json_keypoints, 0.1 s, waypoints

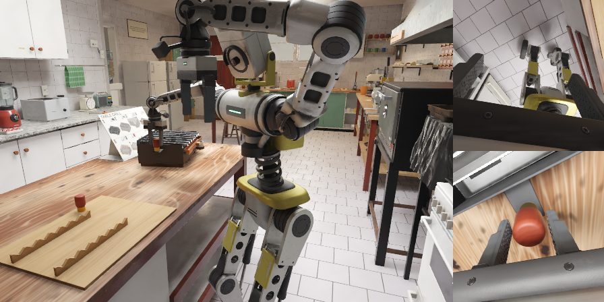R 188 -663 151, 0 0 -100, -66 75 0, 46. L 341 216 427, 0 0 -100, 0 -100 0, 110. Base. Camera 615 837 527, -47 -84 -27, -87 49 -1
{"right": {"points": [187.8, -663.0, 270.8, 209.7, -687.6, 150.8, 166.0, -637.8, 150.8]}, "left": {"points": [340.8, 216.1, 547.2, 341.0, 151.1, 427.2, 340.8, 281.1, 427.2]}, "base": [0.0, 0.0, 0.000]}

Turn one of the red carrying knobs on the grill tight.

{"right": {"points": [186.9, -663.0, 270.9, 216.0, -680.0, 151.0, 159.6, -645.2, 150.7]}, "left": {"points": [341.7, 215.9, 546.8, 341.9, 150.9, 426.8, 341.7, 280.9, 426.8]}, "base": [0.0, 0.0, -0.001]}
